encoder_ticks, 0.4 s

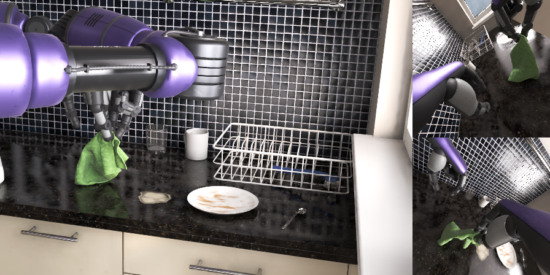R joints 89 -7 -88 99 -133 87 -97, 593 285 181, 5 3 -100, 92 38 5, 0, tips 26 66 219, 42 90 220, 12 91 220, -17 75 98, -39 74 89. L joints 78 90 -82 117 89 -47 -3, 626 577 135, 0 0 -100, -87 50 0, 45, tips 26 -47 218, 41 -117 220, 11 -117 219, -17 -70 115, -37 -69 104. Torso joints 506. Camera -12 -1170 614, 52 81 -27, 85 -53 4
3057,1970,1044,3171,533,3043,947,0,26,66,219,42,90,220,12,91,220,-17,75,98,-39,74,89,2940,3072,1115,3382,3063,1508,2008,45,26,-47,218,41,-117,220,11,-117,219,-17,-70,115,-37,-69,104,506

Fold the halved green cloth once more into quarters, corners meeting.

3055,1976,1042,3178,531,3040,946,0,29,93,209,38,77,215,10,79,214,-18,75,98,-38,73,89,2940,3072,1115,3382,3063,1508,2009,45,26,-46,218,41,-117,220,11,-118,219,-17,-70,115,-37,-69,104,506
